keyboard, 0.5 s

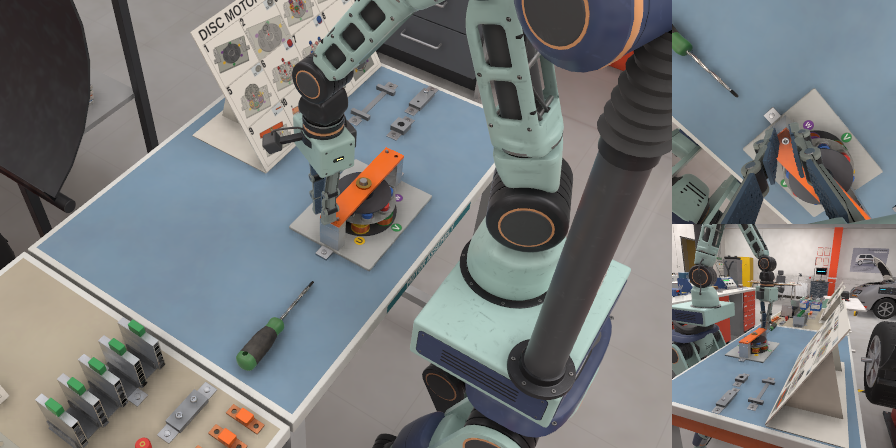R -10 942 879, 1 100 0, -49 0 87, 17. Base. Camera 1039, 1 75 67, 100 -1 0

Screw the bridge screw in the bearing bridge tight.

> x17
